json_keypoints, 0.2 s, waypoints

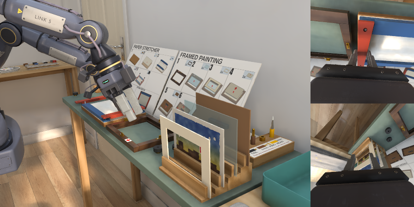R 415 -577 184, 29 -31 -91, 73 69 0, 42. L 556 -171 48, 42 0 -91, 0 100 0, 27. Base. Camera 97 -1237 440, 48 82 -31, 86 -51 -5
{"right": {"points": [380.0, -540.3, 292.6, 392.5, -598.4, 183.8, 437.4, -555.9, 183.9]}, "left": {"points": [505.8, -171.8, 157.1, 556.0, -147.7, 48.2, 556.0, -195.0, 48.0]}, "base": [0.0, 0.0, 0.000]}

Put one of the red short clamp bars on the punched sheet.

{"right": {"points": [381.0, -540.3, 292.5, 392.7, -598.4, 183.6, 437.7, -556.0, 183.4]}, "left": {"points": [506.2, -171.7, 151.3, 556.0, -161.1, 42.2, 555.9, -181.6, 42.1]}, "base": [-0.2, 0.4, 0.000]}
